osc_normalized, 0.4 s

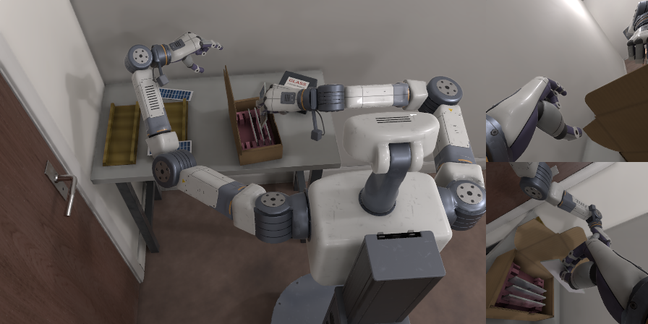R 460 212 1002, 47 36 -81, -1 92 40, 0, tips 15 40 124, 23 53 125, 7 53 125, -10 43 56, -22 42 51. L 613 369 1080, 28 -59 -76, -31 69 -65, 52, tips 15 -1 124, 15 -92 126, 6 -43 74, -10 -40 66, -22 -39 59. Base. Camera -432 289 2049, 56 0 -83, -5 -100 -4

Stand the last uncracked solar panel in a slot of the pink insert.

[0.135, 0.178, -0.318, -0.318, -0.068, 0.215, 1.00, 0.000, 0.000, 0.000, 0.000, 0.000, 0.000, 0.000, 0.000, 0.000, 0.000, 0.000, 0.000, 0.000, 0.000, 0.000, 0.294, 0.280, -0.415, 0.053, 0.006, 0.385, -0.07, 0.000, 0.000, 0.000, 0.000, 0.000, 0.000, 0.000, 0.000, 0.000, 0.000, 0.000, 0.000, 0.000, 0.000, 0.000, 0.000, 0.000, 0.000]
